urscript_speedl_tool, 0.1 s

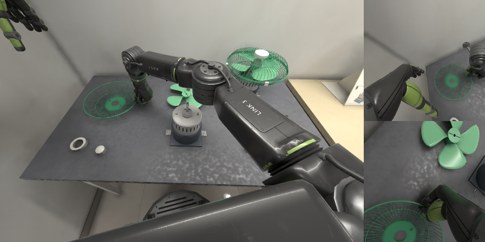R -217 451 467, -67 74 2, 74 67 -2, 0, tips 15 41 124, 24 50 125, 6 52 124, -10 40 63, -21 39 57. L -367 130 358, 0 100 0, 22 0 -97, 96, tips 15 12 123, 21 -106 124, 4 -106 125, -13 -107 122, -28 -104 102. Base. Camera 481, 0 80 60, 100 0 0

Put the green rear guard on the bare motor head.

speedl(in_tool([0.000, -0.055, -0.060, 0.00, 0.00, 0.00]), a=5) # right
rq_move(255) # right
set_thumb([0.000, 0.000, 0.000]) # right
set_index([0.000, 0.000, 0.000]) # right
set_middle([0.000, 0.000, 0.000]) # right
set_ring([0.000, -0.001, -0.013]) # right
set_little([0.000, 0.000, 0.000]) # right
speedl(in_tool([0.000, 0.000, 0.000, 0.00, 0.00, 0.00]), a=5) # left
rq_move(0) # left
set_thumb([0.000, 0.000, 0.000]) # left
set_index([0.000, 0.000, 0.000]) # left
set_middle([0.000, 0.000, 0.000]) # left
set_ring([0.000, 0.000, 0.000]) # left
set_little([0.000, 0.000, 0.000]) # left
set_base([0.000, 0.000, 0.00])
